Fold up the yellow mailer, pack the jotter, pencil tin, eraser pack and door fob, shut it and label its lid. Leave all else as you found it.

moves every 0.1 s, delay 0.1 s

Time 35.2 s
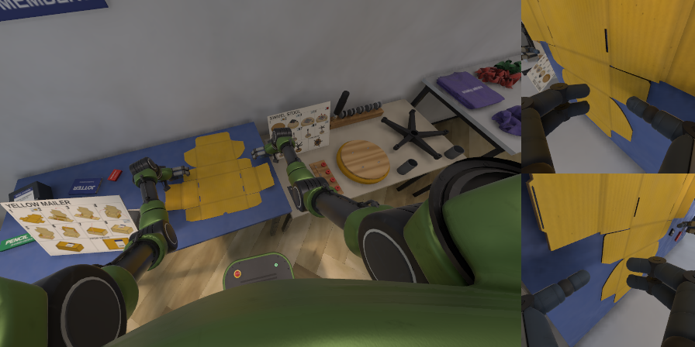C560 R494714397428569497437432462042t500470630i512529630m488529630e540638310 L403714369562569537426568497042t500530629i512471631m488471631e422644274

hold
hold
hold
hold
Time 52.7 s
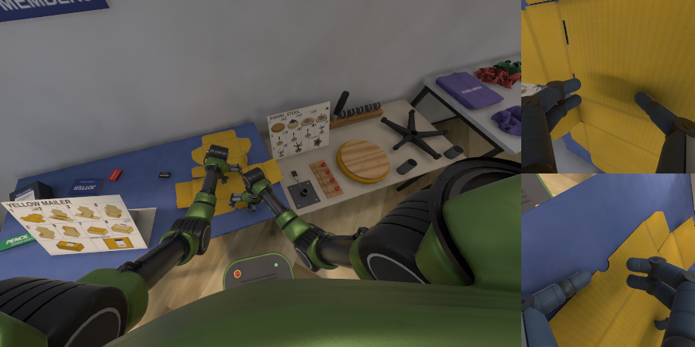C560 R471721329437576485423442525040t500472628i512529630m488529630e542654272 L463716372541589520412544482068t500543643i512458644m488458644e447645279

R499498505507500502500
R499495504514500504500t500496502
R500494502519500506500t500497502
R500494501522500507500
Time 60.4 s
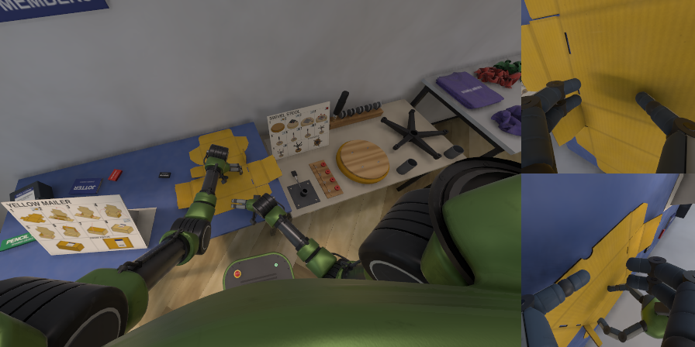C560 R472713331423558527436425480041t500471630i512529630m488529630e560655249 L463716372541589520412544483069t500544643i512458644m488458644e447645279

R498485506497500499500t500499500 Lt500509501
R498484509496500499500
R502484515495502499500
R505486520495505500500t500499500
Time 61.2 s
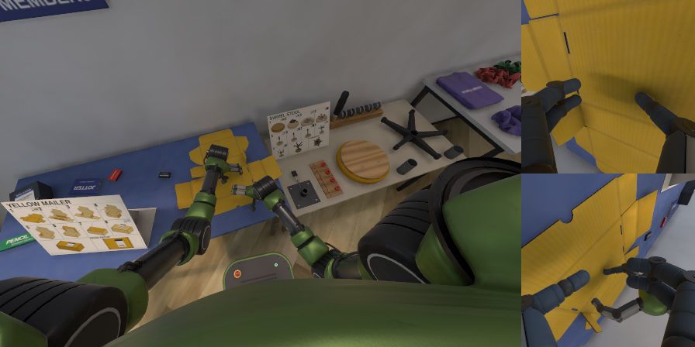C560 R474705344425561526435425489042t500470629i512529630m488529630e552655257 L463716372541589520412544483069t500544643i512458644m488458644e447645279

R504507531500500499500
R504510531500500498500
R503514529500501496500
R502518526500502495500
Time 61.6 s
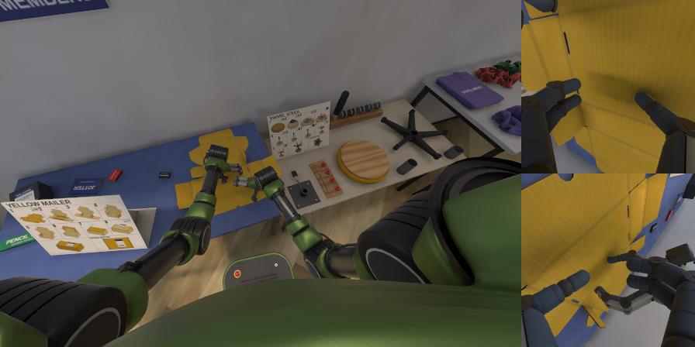C560 R475708354426562526434426489042t500470629i512529630m488529630e549655262 L463716372541589520412544483069t500544643i512458644m488458644e447645279

R500523522
R499524517499501497500
R499517511
R500508505500500498500
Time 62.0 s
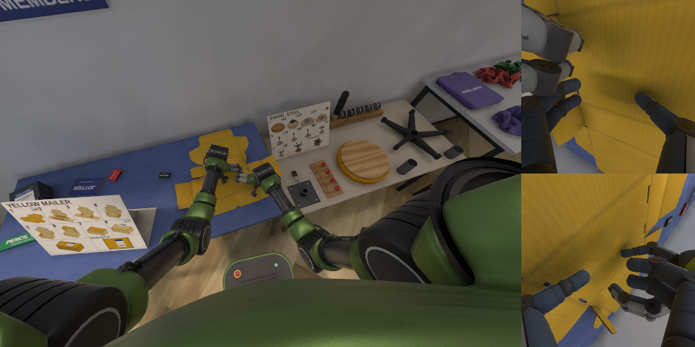C560 R475716362429566526431429491042t500470629i512529630m488529630e544654272 L463716372541589520412544483069t500543643i512458644m488458644e447645279

hold
hold
hold
R500498498
R503486490500500502500
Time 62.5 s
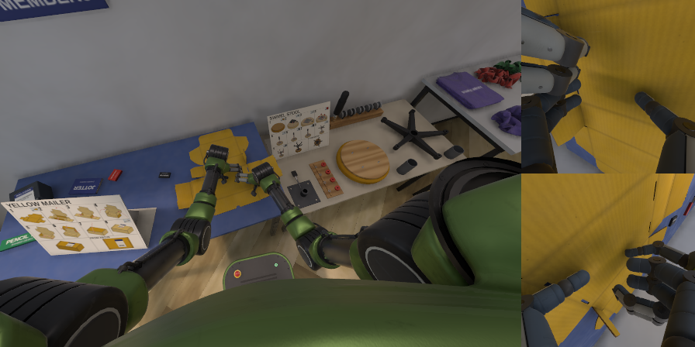C560 R475717363430566527430429491042t500470629i512529630m488529630e544654272 L463716372541589520412544483069t500543643i512458644m488458644e447645279

R507474480499499504500
R513472470496499504500
R520480465493499503500
R528492466491499502500
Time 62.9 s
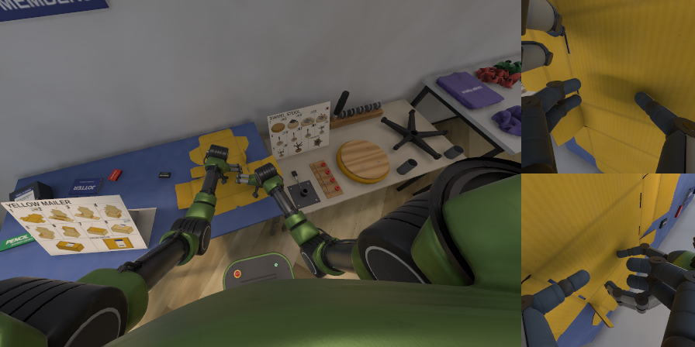C560 R478709355427564524432427492042t500470629i512529630m488529630e548655263 L463716372541589520412544483069t500543643i512458644m488458644e447645279

R535500471491498501500
R540500484493493499500
R541497496496488498500
R534499506496486497500
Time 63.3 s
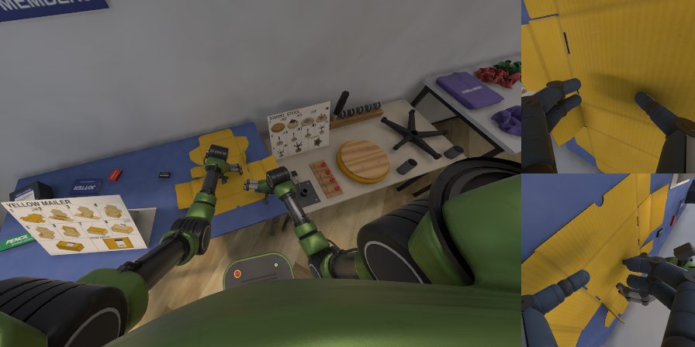C560 R491708346426566514433426496042t500470629i512529630m488529630e551655258 L463716372541589520412544483069t500543643i512458644m488458644e447645279

R525504509496488497500
R514506507
hold
hold
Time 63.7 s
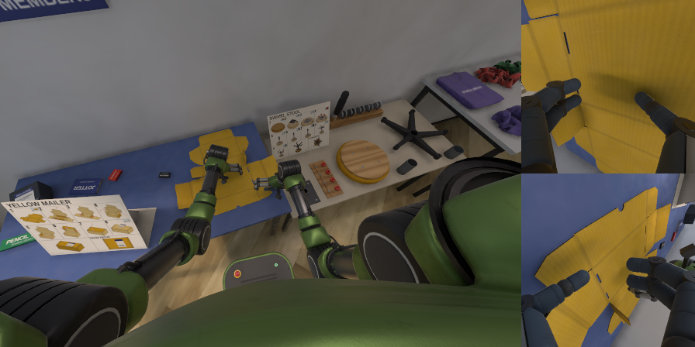C560 R499709348427568502432427490042t500470629i512529630m488529630e550655262 L463716372541589520412544482069t500543643i512458644m488458644e447645279

hold
R513504504501488498500 L501502495
R527509510502478497500 L500495496499499497500
R533517516503476497500 L491495502499494497500t500509501
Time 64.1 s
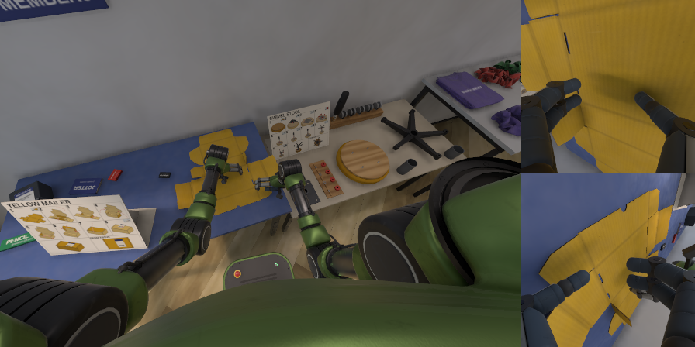C560 R502710349428569497432428485042t500470629i512529630m488529630e550655266 L463716371541589519412545482070t500545644i512458644m488458644e447645279

R529522516502481497500 L483498508500490498500
R517522509 L484506508500491498500t500503500
R506518503 L491514503t500501500
R498514498 L497514500t500501500
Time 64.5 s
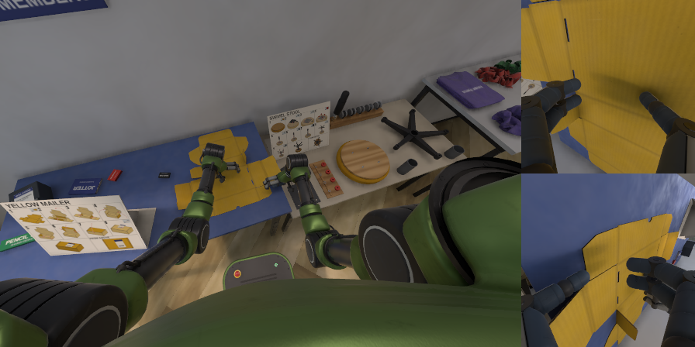C560 R511717353432571483435430469042t500470629i512529630m488529630e549654272 L459716373541588522415546474073t500547644i512458644m488458644e446644280

R494510498 L499513500501500499500t500502500
R492507499500500500500 L501511500
R491504498
R490502497t500498501
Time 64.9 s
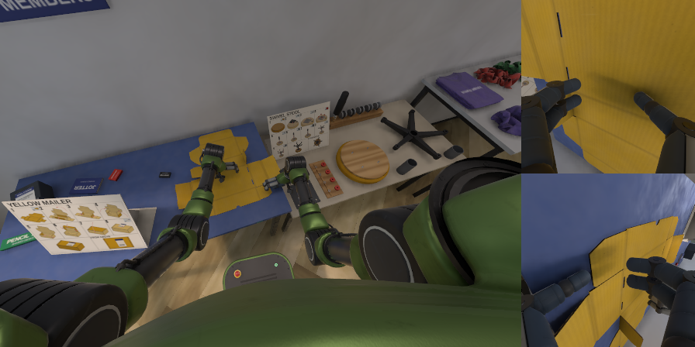C560 R510720354432572483435431469040t500472628i512529630m488529630e549654274 L458717374539589523415544473067t500542643i512458644m488458644e446644282

R490501496t500497502 Lt500507501
R492499497
R494496497t500497502 Lt500508502
R495492497t500498502
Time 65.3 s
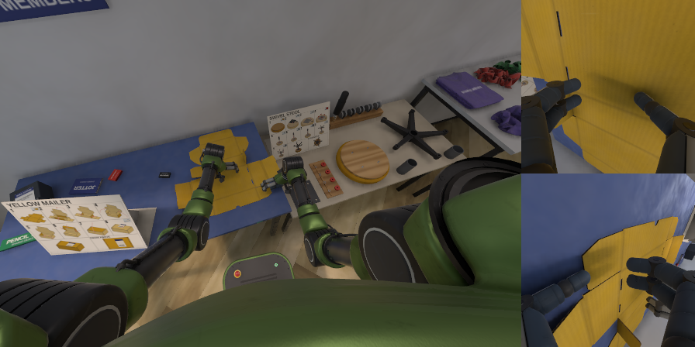C560 R507720353433572484434431469043t500469629i512529630m488529630e548654273 L458717374539589523415544473068t500543643i512458644m488458644e446644282

R494488498
R493484498
R492482498t500504499
R490482497t500505499
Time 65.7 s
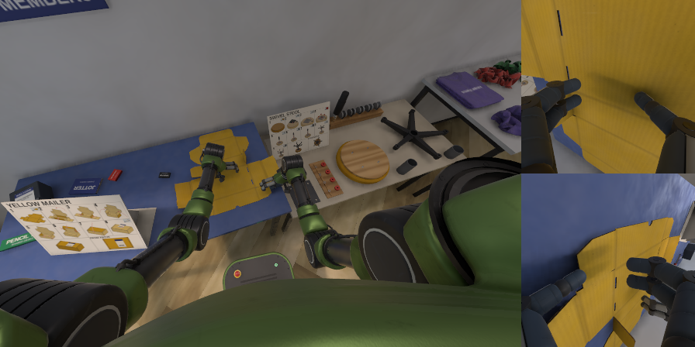C560 R506716352433572483434431469047t500465631i512529630m488529630e548655272 L458717375539589523414544473068t500543643i512458644m488458644e446644282

R487483496t500506499
R485484495t500507499
R484486494
R488488495t500501499
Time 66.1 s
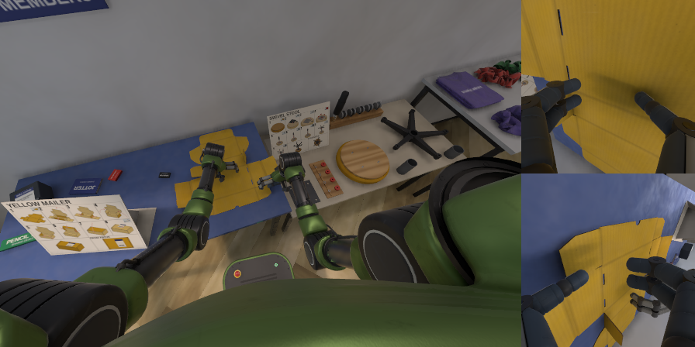C560 R502710351432572483435431469042t500471630i512529630m488529630e548655271 L458716375539589523414544473068t500543643i512458644m488458644e446644282

R493492497t500499500 Lt500508501
R508495503t500498500
R524500508 Lt500509501
R532510507
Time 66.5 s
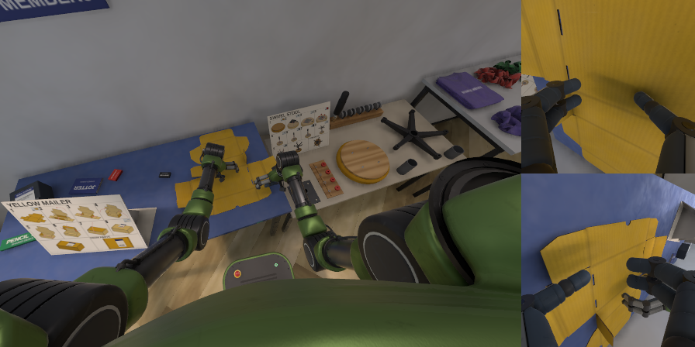C560 R502707351432572483435431469042t500470629i512529630m488529630e548655271 L458716375539589523414544473068t500543643i512458644m488458644e446644282

R529521502500501500500
R520529498498508498500 Lt500509501
R511531496495514497500
R504522497496512497500
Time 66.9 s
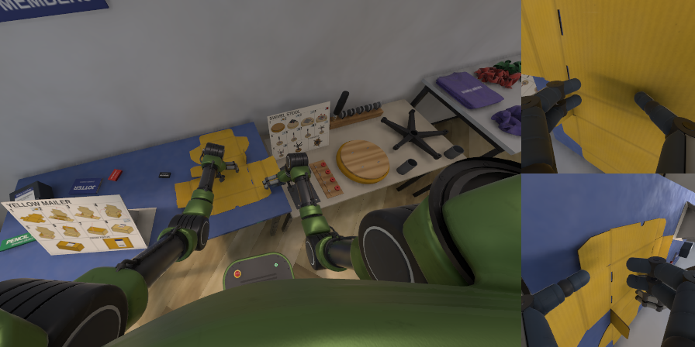C560 R511714351432572486433431473042t500470629i512529630m488529630e549655270 L458716375539589523414544473068t500543643i512458644m488458644e446644282

hold
R500502500500502499500
R500500500500501500500
Lt500509501
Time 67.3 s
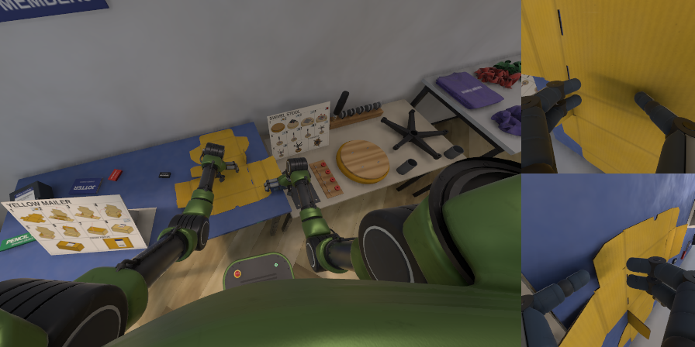C560 R512718351432573489430432481042t500470629i512529630m488529630e549655269 L458716375539589523414544473068t500543643i512458644m488458644e446644282

R499500500501500500500
R497501501505497501500
R495503502510493502500
R495505503513491503500
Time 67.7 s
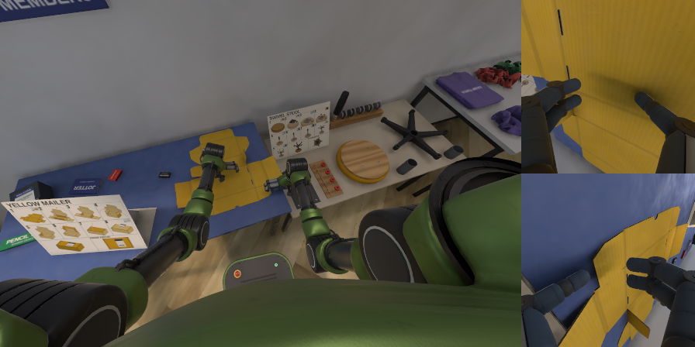C560 R511718351432572491431432478042t500470629i512529630m488529630e550655268 L458716375539589523414544473068t500543643i512458644m488458644e446644282

R495506503514491503500
R493506502510494503500
R492505499
R492504497
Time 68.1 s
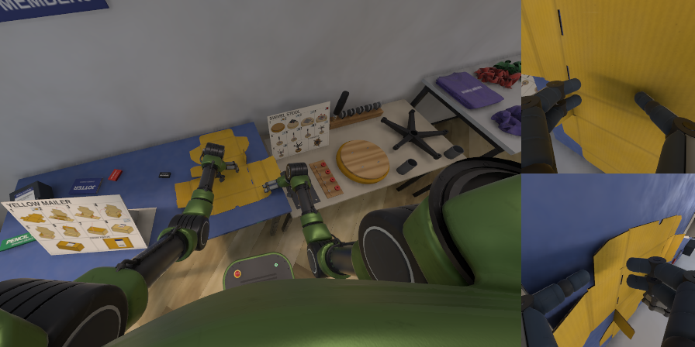C560 R509720352430571494436434461041t500471629i512529630m488529630e550655265 L458716375539589523414544473069t500543643i512458644m488458644e446644282

R492503497 Lt500509501
R492502497
R493502497t500497502
R494499497t500497502
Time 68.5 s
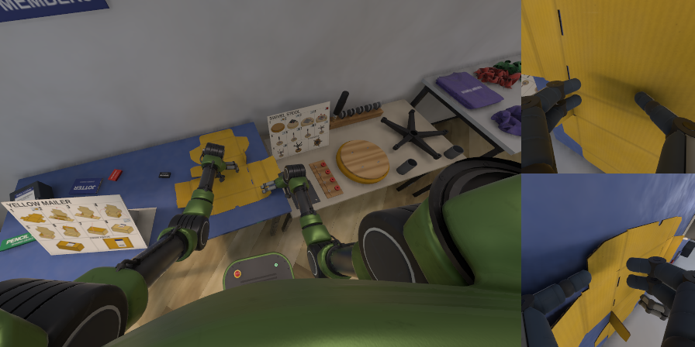C560 R507720352430571495436434460041t500471628i512529630m488529630e550655264 L458716375539589523414544473069t500543643i512458644m488458644e446644282

R494497497t500497502 Lt500509501
R494494497t500498502
R493492497
R492488498t500502501
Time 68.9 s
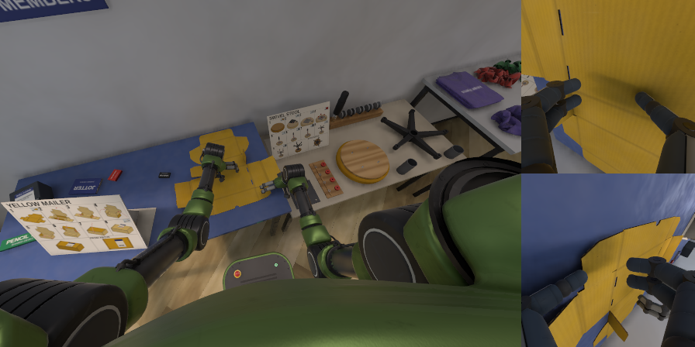C560 R506719351430571495436434460047t500465630i512529630m488529630e550655263 L458716375539589523414544473069t500544643i512458644m488458644e445644282

R491486497t500504500 Lt500508501
R489485497t500506500
R487486496t500507499
R485487496t500507499
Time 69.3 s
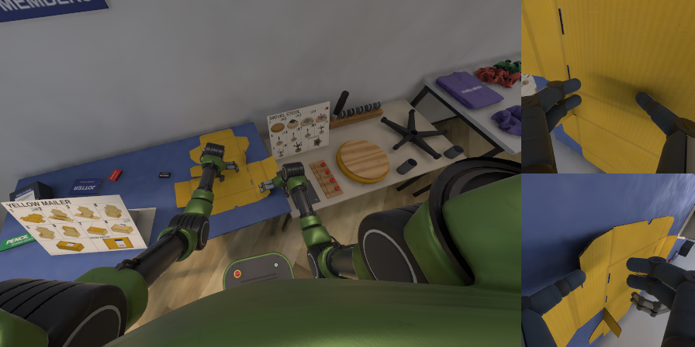C560 R504714350430571495436434461046t500466630i512529630m488529630e550655262 L458716375538589523414544473070t500545643i512458644m488458644e445644282

R484489495t500506500 Lt500506501
R483491495
R483493495
R484496494 Lt500505501
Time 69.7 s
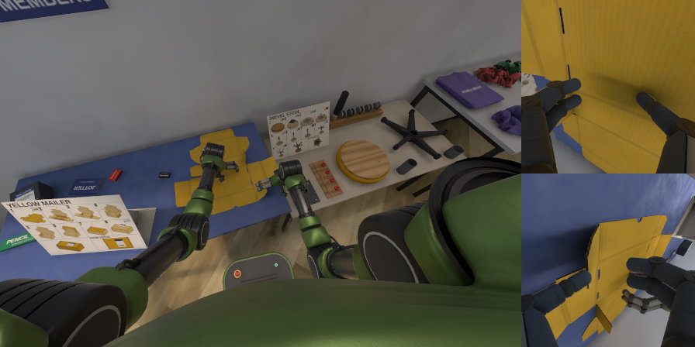C560 R500709349430572496435435460038t500474628i512529630m488529630e550655262 L457716375538589523414544473070t500545643i512458644m488458644e445644282

R488497495t500497503 Lt500505502
R506494502 Lt500505502
R525494508499500500500t500498501
R536504509495500499500t500498500
